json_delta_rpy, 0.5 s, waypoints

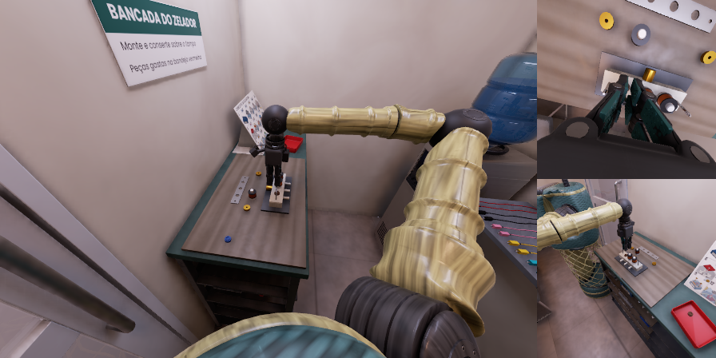R 555 -367 120, 0 1 -100, 73 -69 -1, 8. Head -34 38. Camera 122 -49 544, 65 -44 -62, -56 -83 0

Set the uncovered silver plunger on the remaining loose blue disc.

{"arm": {"position": {"x": -10.0, "y": 55.5, "z": 27.6}, "rotation": {"roll": -0.1, "pitch": 0.0, "yaw": 0.0}, "grip": 0.05}, "head": {"pan": 0.1, "tilt": 0.0}}
